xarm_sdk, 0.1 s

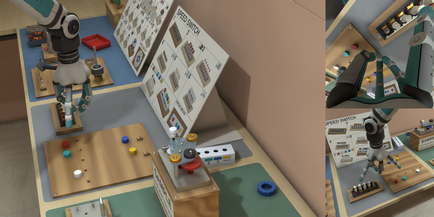R 533 332 888, 0 0 -100, 99 -11 0, 9, tips 0 -11 147, 106 -35 135, 8 10 147, -8 11 146, -102 -34 138. Camera 335 -1027 1642, 28 82 -50, 93 -35 -6
arm.set_servo_cartesian([533.5, 331.9, 888.2, 179.7, -0.1, 83.9])
arm.set_gripper_position(47)
arm.move_thumb(0.0, -10.9, 147.0)
arm.move_index(106.4, -35.0, 134.9)
arm.move_middle(7.7, 10.3, 146.7)
arm.move_ring(-7.9, 10.8, 146.4)
arm.move_little(-102.0, -33.5, 138.1)

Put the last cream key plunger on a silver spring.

arm.set_servo_cartesian([511.8, 373.9, 890.0, 180.2, -0.2, 84.8])
arm.set_gripper_position(0)
arm.move_thumb(0.0, -7.1, 145.0)
arm.move_index(106.2, -35.1, 135.3)
arm.move_middle(5.0, 7.7, 144.7)
arm.move_ring(-5.9, 8.1, 144.6)
arm.move_little(-101.9, -33.6, 138.1)
